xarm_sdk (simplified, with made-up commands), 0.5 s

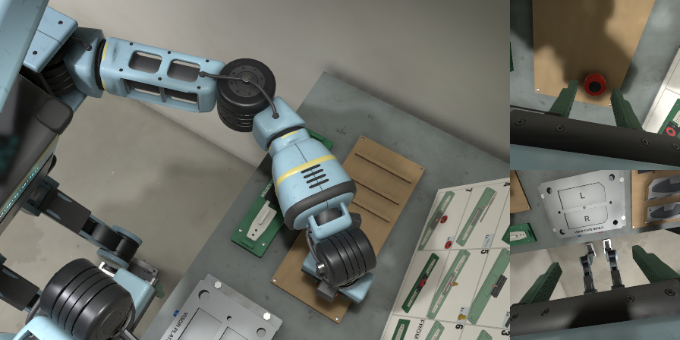R 430 -48 258, 0 0 -100, 0 -100 0, 110. L 644 193 39, -1 0 -100, 100 -5 -1, 52. Base. Camera 653 -46 1044, -22 34 -91, 87 48 -3
right.set_servo_cartesian([429.9, -47.5, 257.7, 180.0, 0.0, -0.1])
right.set_gripper_position(850)
left.set_servo_cartesian([644.3, 193.1, 38.6, -179.6, 0.0, 87.1])
left.set_gripper_position(402)
base.move(0.0, 0.0, 0.0)

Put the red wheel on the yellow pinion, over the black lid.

right.set_servo_cartesian([429.6, -47.2, 257.7, 180.0, 0.0, -0.1])
left.set_servo_cartesian([643.9, 193.0, 30.2, -179.8, -0.1, 87.1])
left.set_gripper_position(371)
